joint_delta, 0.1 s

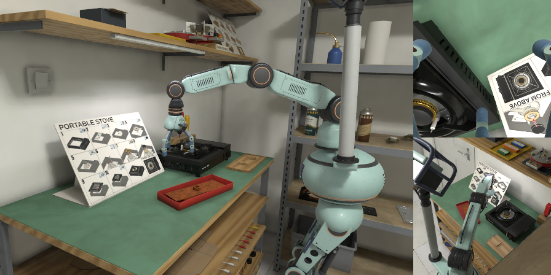R joints -33 60 43 -3 73 6, 577 369 130, 0 -1 -100, 88 47 0, 126, tips 0 -71 147, 62 35 147, -61 35 147. Torso joints 314. Base. Camera -62 1339 443, 44 -87 -22, -89 -46 4

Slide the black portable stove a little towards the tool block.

R499506504500490501501t500499500i500500500m500500500 B500500500
